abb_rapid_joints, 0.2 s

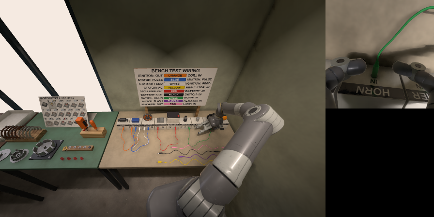R joints 66 64 36 80 -56 55 -118, 545 -437 53, 6 1 -100, 10 100 2, 41, tips 0 -33 158, 30 124 157, 0 31 160, -30 124 158. Torso joints 832. Base. Camera 22 137 907, 71 -17 -68, -23 -97 0
MoveAbsJ [65.5,63.9,35.7,79.9,-55.5,55.1,-117.5], vmax, fine, tool0;
g_MoveTo 40.6;
Set_thumb [0.0,-33.3,157.9];
Set_index [30.3,124.5,156.8];
Set_middle [0.0,30.6,159.8];
Set_ring [-30.3,123.9,157.6];
Set_torso [831.8];
Set_base [0.0,0.0,0.0];

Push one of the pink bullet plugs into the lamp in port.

MoveAbsJ [68.6,59.6,35.7,85.1,-54.0,53.8,-114.2], vmax, fine, tool0;
g_MoveTo 40.2;
Set_thumb [0.0,-33.1,158.2];
Set_index [30.3,124.1,157.2];
Set_middle [0.0,30.8,159.9];
Set_ring [-30.3,124.8,156.6];
Set_base [0.2,0.0,0.0];
